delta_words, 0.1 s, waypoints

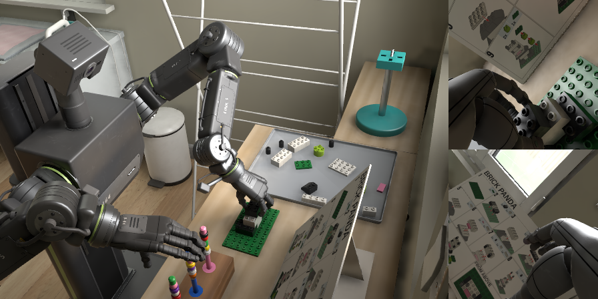R -128 568 460, 34 94 1, 94 -34 3, 81, tips 13 -10 103, 18 89 104, 3 90 105, -11 90 102, -24 88 86. L 13 795 775, 5 98 20, -90 -4 44, 31, tips 12 -14 104, 21 -59 105, -1 -58 105, -8 -36 47, -18 -35 43. Base. Camera 854, -5 61 79, 100 8 0

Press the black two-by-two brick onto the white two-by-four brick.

R right 0 cw 1 L up 9 open 15t501505500i499491500m503491500r500503504l500502503 B501500500
